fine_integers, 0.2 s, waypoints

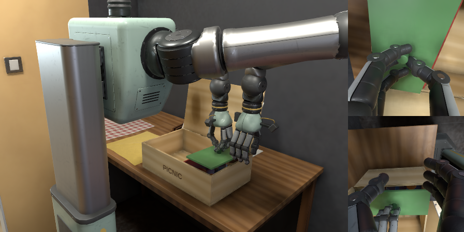R 347 -269 1013, -2 -1 -100, -100 -2 2, 60, tips 0 -39 145, 23 38 147, 0 38 147, -23 38 146. L 404 -110 968, -2 -7 -100, -9 99 -6, 7, tips 0 8 144, 23 1 146, 0 -17 147, -23 0 143. Base. Camera -422 -730 1437, 65 69 -32, 73 -69 0
34684,-26894,101333,22260,-21908,-84,5957,0,-3931,14487,2303,3779,14670,0,3796,14663,-2303,3780,14640,40393,-10959,96840,1378,-31111,1026,706,0,778,14388,2303,60,14556,0,-1698,14665,-2303,-21,14349,0,0,0

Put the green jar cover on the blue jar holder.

34665,-26904,101338,22261,-21902,-67,5989,0,-3939,14490,2303,3753,14677,0,3833,14666,-2303,3817,14644,40104,-10946,96358,1380,-31109,875,0,0,-124,13987,2303,-138,14654,0,-21,13976,-2303,-10,14352,-4,-4,-1
